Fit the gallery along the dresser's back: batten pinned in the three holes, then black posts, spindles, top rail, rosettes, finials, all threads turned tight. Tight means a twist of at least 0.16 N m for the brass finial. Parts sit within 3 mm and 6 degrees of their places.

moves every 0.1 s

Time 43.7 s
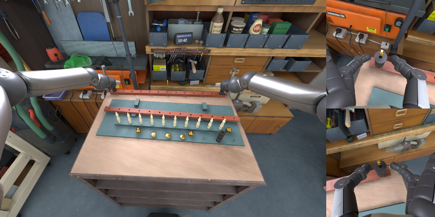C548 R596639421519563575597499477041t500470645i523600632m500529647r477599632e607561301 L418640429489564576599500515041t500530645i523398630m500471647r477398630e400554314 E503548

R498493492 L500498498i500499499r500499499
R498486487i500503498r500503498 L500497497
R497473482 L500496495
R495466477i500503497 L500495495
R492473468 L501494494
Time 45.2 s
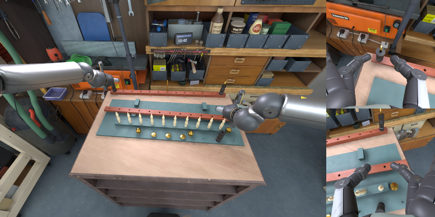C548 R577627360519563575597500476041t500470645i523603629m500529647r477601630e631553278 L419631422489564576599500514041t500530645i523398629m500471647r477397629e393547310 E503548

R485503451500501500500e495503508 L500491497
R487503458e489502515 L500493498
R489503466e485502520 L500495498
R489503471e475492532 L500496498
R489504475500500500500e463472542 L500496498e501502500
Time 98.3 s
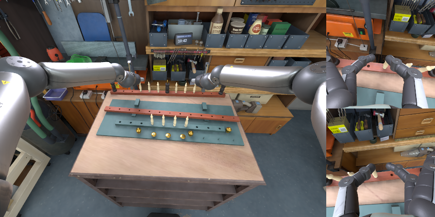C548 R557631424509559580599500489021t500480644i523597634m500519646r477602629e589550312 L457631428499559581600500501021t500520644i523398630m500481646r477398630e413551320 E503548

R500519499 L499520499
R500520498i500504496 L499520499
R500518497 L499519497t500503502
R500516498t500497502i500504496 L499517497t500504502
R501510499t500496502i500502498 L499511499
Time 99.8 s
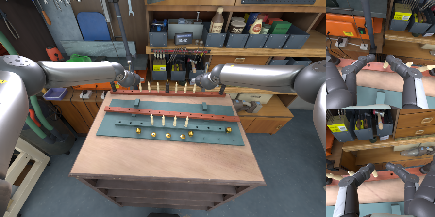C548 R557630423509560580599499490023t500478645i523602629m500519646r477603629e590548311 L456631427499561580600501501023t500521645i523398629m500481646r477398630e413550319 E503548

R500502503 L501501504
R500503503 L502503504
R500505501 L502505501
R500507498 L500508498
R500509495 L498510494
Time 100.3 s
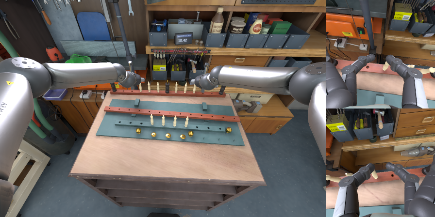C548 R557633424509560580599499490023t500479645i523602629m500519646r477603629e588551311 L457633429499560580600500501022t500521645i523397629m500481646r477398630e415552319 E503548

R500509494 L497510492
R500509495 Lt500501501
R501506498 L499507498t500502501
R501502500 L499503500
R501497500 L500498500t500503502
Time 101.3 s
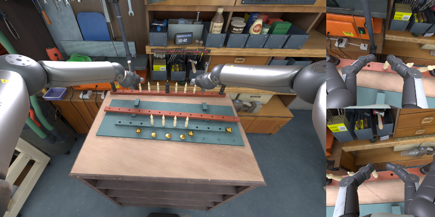C548 R557631423509560580599499490023t500478645i523602629m500519646r477603629e589549311 L456631427499560580600501501024t500522646i523397629m500481646r477398630e413549319 E503548

hold
Rt500501500
R500499498 L500499498
R500495490 L500495490
R499492481 L501492480
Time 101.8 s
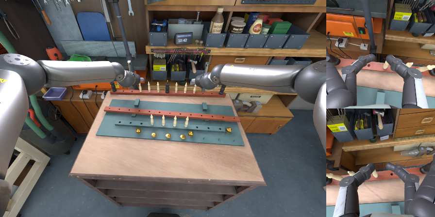C548 R557630421509560580599499490022t500479645i523602629m500519646r477603629e590548310 L456631426499561580600501501023t500521645i523397629m500481646r477398630e412548318 E503548

R494491467e512488494 L505491467500501500500
R489493457500499500500e515487491 L510493457
R485496451500498500500e514489492 L515496451500502500500
R483499449499498501500e513494493 L518499449500503500500
R482501450499498501500 L519501450499503500500
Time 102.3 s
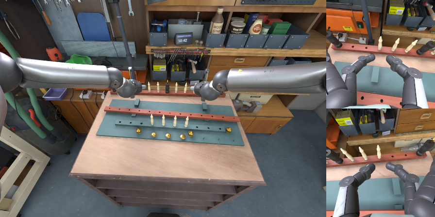C548 R550627400507560580600499492022t500479645i523602629m500519646r477603629e599541306 L462628404502560580600501497023t500521645i523397629m500481646r477398630e403543315 E503548

R482501449499498500500 L519501449499503500500
R482500449499498500500 L519500450499502500500
R481499448 L519500448499502499500
R482500448499498500500 L520500448499503500500
R481500449499498500500e490502506 L519500448499503500500e514502508
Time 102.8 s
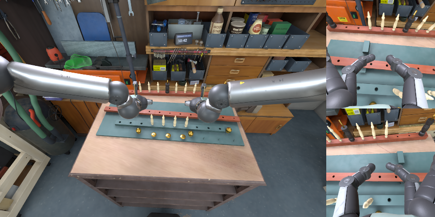C548 R540628372503561579600500496022t500479645i523602629m500519646r477603629e602541304 L473628376506561579600500492023t500521645i523397629m500481646r477398630e402544314 E503548

R481501449499498500500e482503510 L520501449499502500500
R481503451e473507513 L520503451500502500500
R483511461500499500500e470513515 L518510460500502500500
R486519473500499500500e469511513 L516519473500502500500
R491521489e480510508 L510521489
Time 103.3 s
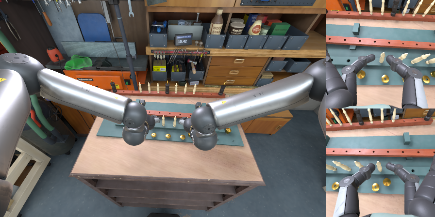C548 R531633351500561579600500499022t500479645i523602629m500519646r477603629e589546311 L482633354510561578599499487023t500521645i523397629m500481646r477398630e416550320 E503548

R497517501e496509502 L503517501
R499508503e502504499 L501508503
R500502500e502501499 L501502500
Re501499499
hold
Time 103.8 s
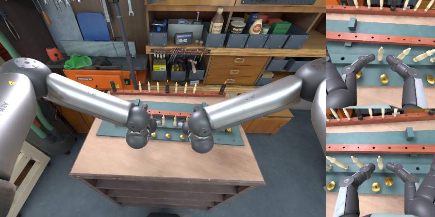C548 R531637351501562579600500499022t500479645i523602629m500519646r477603629e588547311 L483637355510562578599500487023t500521645i523397629m500481646r477398630e416552320 E503548

hold
hold
R499499498
hold
hold
hold
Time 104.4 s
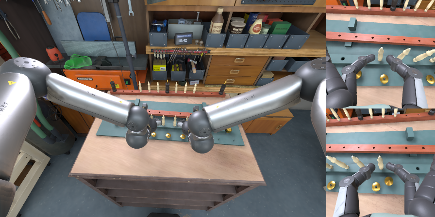C548 R531637351501562579600500499022t500479645i523602629m500519646r477603629e588547312 L483637355510562578599500487023t500521645i523397629m500481646r477398630e416552320 E503548

R499503502 L501503503
R499507507 L502507507
R500508510 L501508509
R500507508 L501506508
R499503504 L501503504
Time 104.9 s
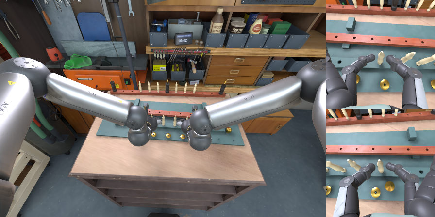C548 R530640355501562579600500499022t500479645i523602629m500519646r477603629e589548311 L484640359510562578599500488023t500521645i523397629m500481646r477398630e416552320 E503548

hold
R500499498
hold
hold
Rt500502500m500499500 Lt500499500m500501500
Rt500505500m500496500 Lt500495500m500504500
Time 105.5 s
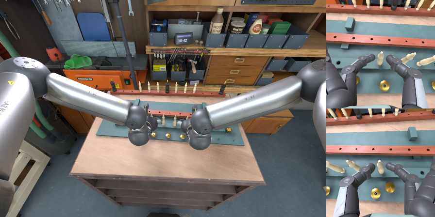C548 R530641356501562579600500499022t500479645i523602629m500519646r477603629e589548311 L484641359510562578599500487023t500521645i523397629m500481646r477398630e416551320 E503548

Rt500505500
Rt500505500m500496500 Lt500495500m500504500
Rt500505500m500496500 Lt500495500m500504500
Rt500505500m500496500 Lt500495500m500504500
Rt500505500m500495500 Lt500495500m500504500
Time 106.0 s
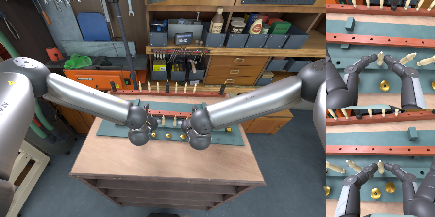C548 R530641356501562579600500499011t500486645i523602629m500514647r477603629e589548311 L484641359510562578599500487011t500515645i523397629m500486646r477398630e416551320 E503548

Rt500504498i500499501m500493497r500499501 Lt500498499i500501501m500504499
Rt500509495i500495504m500485493r500496503 Lt500493497i500505504m500512495r500504503
Rt500513493i500494505m500479489r500493506 Lt500489494i500506505m500519490r500506505
R499498498i500494505m500481491r500494505 L500498499t500488494i500506505m500520490r500506505
R499490498t500513494i500494505m500481491r500494505 L500490499t500487494i500506505r500506505
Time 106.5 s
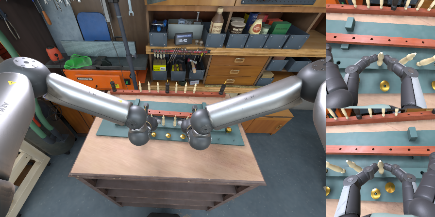C548 R530640355501562579600500499007t500487644i523597634m500512646r477597634e589548311 L484641359510562578599500487007t500513644i523402633m500488645r477403634e416551320 E503548

R500481500i500493505r500494505 L499480500i500506505m500519492r500507505
R505474507500501500500i500493505r500494504 L495474507499499500500i500507505r500507505
R510473516i500493504 L489473517500498500500i500507504r500507504
R517483529500503500500i500493504r500496502 L481483531500496500500i500507504r500507504
R524494541500504500500i500493504r500495503 L474494542500495500500i500507504r500507504
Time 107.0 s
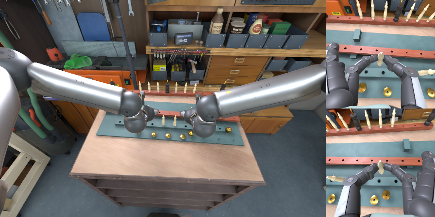C548 R535630363503562579600500497007t500487644i523587641m500512646r477589640e595540308 L479630368508562578600499491007t500513644i523413640m500488646r477413641e409544318 E503548

R526500546500504500500i500493504r500494503 L472500547500495500500i500507504r500507504
R526501546500504500500i500494503r500494503 L472501546500495500500
R527500546500504500500 L471500546501495500500
R527500545500505500500i500497501r500495502 L471500545501495500500i500503501r500502501
R527500544501505500500e502513500 L472500545501495500500
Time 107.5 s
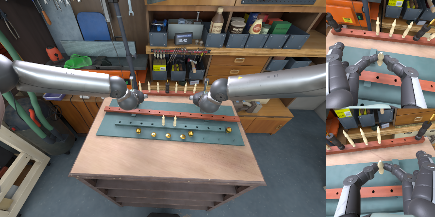C548 R550630389509562578599500488007t500487644i523579645m500512646r477581644e600540305 L464631393500562579600500501007t500513644i523420644m500488646r477420644e403544314 E503548

R526501544501504500500e499516503 L472500545500495500500
R528501545500504500500 L472500546500495500500i500501501r500501500
R525501546500504501500 L473501545500495500500
R521506542500504500500 L477506542501496500500
R515510537 L483510539501497500500i500501500r500501500
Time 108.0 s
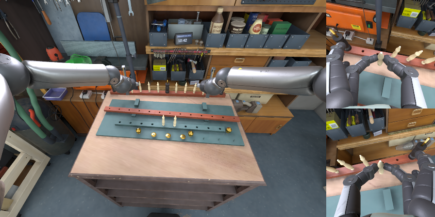C548 R564632414515562577598500481007t500487644i523578645m500512646r477579644e596547308 L449633419493562578600500510007t500513644i523422645m500488646r477421645e407548317 E503548

R508512526501501500500 L492512528
R503510516 L498510516500499500500
R500506506 L501505506
hold
L500498498501500500500
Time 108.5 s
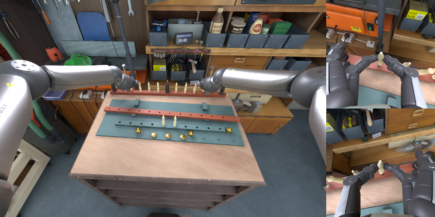C548 R566637422516562577598500480007t500487644i523578645m500512646r477579644e590552310 L447638428491562578599500512007t500513644i523422645m500488646r477423645e413553319 E503548

hold
hold
hold
L501499498
R501499498
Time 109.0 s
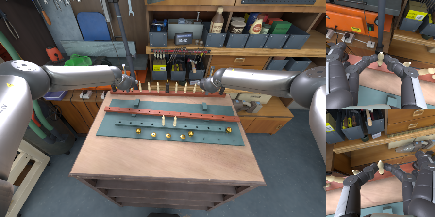C548 R566637422516562577598500480007t500487644i523578645m500512646r477579644e590553310 L447638428491562578599500511007t500513644i523422645m500488646r477423645e413553319 E503548

L500498498
R501498498
hold
hold
R500499499
R500500499 L500500499
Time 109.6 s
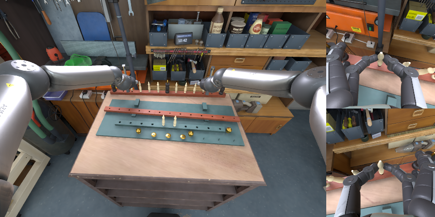C548 R566637422516562577598500480007t500487644i523578645m500512646r477579644e590552310 L447638428491562578599500512007t500513644i523422645m500488646r477423645e413553319 E503548

R499503499500500498500 L501503499500500501500
R499505499500500497500 L501505499500500502500
R500506499 L500506499
R500506499 L499506499
R500505498 L500505499
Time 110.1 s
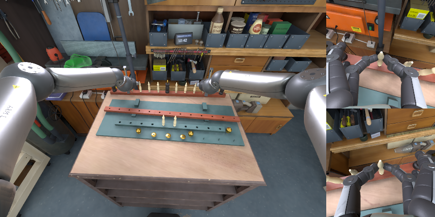C548 R566640423518561577598498480007t500487644i523578645m500512646r477579644e588554311 L447640428490561578599501512007t500513644i523422645m500488646r477423645e415555320 E503548

R500505498 L500505498
R500505499500500500500
hold
hold
hold
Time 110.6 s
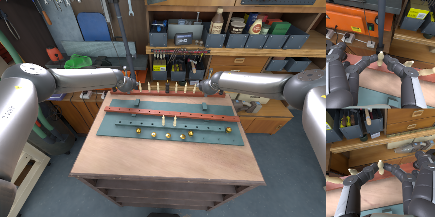C548 R566640423518560578598498479007t500488644i523578645m500512646r477579644e588555312 L447641429490561579599501512007t500513644i523422645m500488646r477423645e416555320 E503548

R500501498t500506498m500490496 L500501498t500493497m500510496
R500499498t500499500m500499500 L500499498t500501500m500501500
R500496499m500501500 L500495499m500499500
R500490499 L500490499
R502479498t500500499 L498479498t500501500m500500499
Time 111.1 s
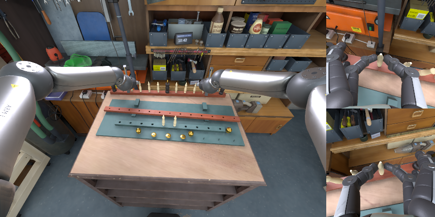C548 R566638423518561577598498480011t500486645i523578645m500514646r477579644e588554311 L447638428490562578599502511011t500515644i523422645m500486646r477423645e415554319 E503548

R504472497t500499500m500501500 L496472497m500499500
R508474496t500495500i500502499m500505500r500502499 L492474497t500505500i500498499m500496500r500498499
R511483496t500494500i500512493r500512494 L490483497t500505500i500487493m500495501r500488494
R511493498i500514492r500514492 L489493498i500483491r500486492
R509499499t500496500i500514492r500514492 L492500499501500500500t500503500i500484490r500483490
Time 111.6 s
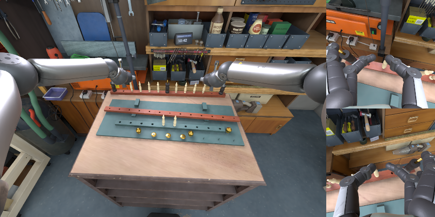C548 R571629422518561577598498480020t500481644i523589639m500519646r477590639e593547309 L443629428490561578599501511020t500520645i523408638m500482646r477411639e410548318 E503548

R505504499i500511493r500513491 L495504499i500488491m500498500r500486490
R502505498i500509493r500510493 L499505499i500493494r500490492
R500508497i500508494 L500506498i500492493
R500510498r500503497 L500507497
R500514498500500500500 L499511497i500496496r500493494
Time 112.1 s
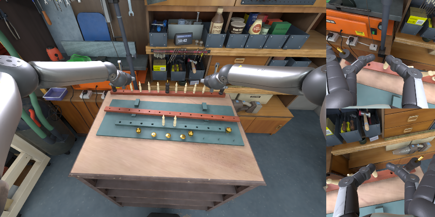C548 R571632423518560578598498479021t500480644i523602630m500519646r477600631e594549310 L442632428490560579599501512022t500520644i523400632m500480646r477402634e409549318 E503548

R500517498t500499501i500501499r500503497 L499514498t500502501i500496496
R500515499 L500516499i500497498r500496496
Rt500497502 L500516499i500498498
R501505499 Lt500503502i500497497
R501499498i500502498
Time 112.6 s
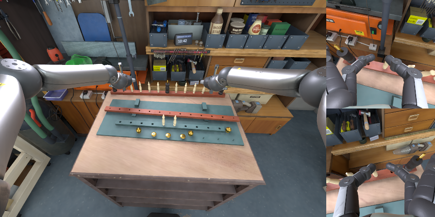C548 R571633423517560578598499479021t500480644i523601631m500519646r477600632e593551311 L442634429491559580599500512021t500519644i523399630m500480646r477398629e410551319 E503548

R500494500t500496502 L499507498t500504502e499508500
R499491501 L498501497t500505502
R499492500 L497496497498500501500t500505502
Rt500501499 L498492497t500505502
R500497497 L500493497
